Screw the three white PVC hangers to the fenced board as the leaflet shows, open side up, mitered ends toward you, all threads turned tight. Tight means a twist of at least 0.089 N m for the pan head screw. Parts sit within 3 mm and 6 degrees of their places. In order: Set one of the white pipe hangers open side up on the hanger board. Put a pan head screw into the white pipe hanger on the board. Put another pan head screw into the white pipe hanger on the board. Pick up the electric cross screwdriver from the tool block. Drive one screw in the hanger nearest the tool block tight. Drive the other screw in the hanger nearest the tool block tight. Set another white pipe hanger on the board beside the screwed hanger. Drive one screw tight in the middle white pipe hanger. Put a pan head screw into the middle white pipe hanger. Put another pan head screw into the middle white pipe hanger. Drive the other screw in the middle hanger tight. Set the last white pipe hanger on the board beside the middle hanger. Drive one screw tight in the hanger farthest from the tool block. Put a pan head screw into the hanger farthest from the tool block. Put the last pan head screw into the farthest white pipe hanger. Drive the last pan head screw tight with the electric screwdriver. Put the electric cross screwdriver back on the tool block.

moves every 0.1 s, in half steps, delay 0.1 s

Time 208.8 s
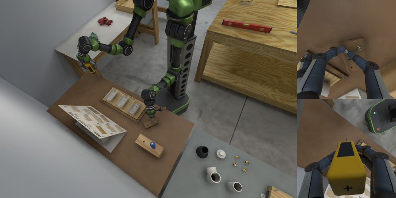C559 R361704451501600501599499510035t500474644i512526646m488527646e430700498 L480754357500600500507500400043t500510646i512489647m488410639e529725440

Li500504499
Lt500497498i500505498
Lt500496498
hold
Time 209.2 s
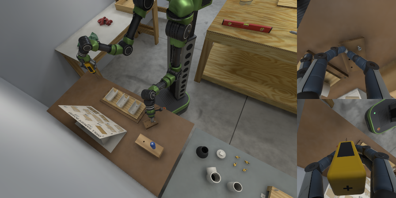C559 R361704451501600501599499510035t500474644i512526646m488527646e430700498 L480754357500600500507500400042t500509645i512490647m488410639e529725440

Lt500497499
hold
L500496502
L500486502
L500474502
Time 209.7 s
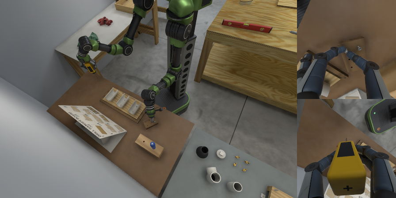C559 R361704451501600501599499510035t500474644i512526646m488527646e430700498 L480754357500600500507500400042t500509645i512490647m488410639e529725440

L491462509
L477454519500502500500
L447448540500504500500
L418448560500506500500
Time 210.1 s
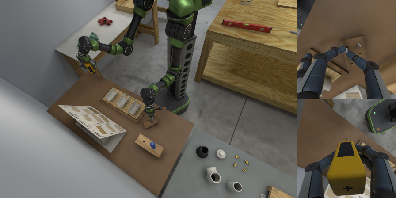C559 R361704451501600501599499510035t500474644i512526646m488527646e430700498 L479750358500600500507500400042t500509645i512490647m488410639e528725438

L396450575500508500500
L385454584500508500500
L380456588500508500500
L378460589500508500500
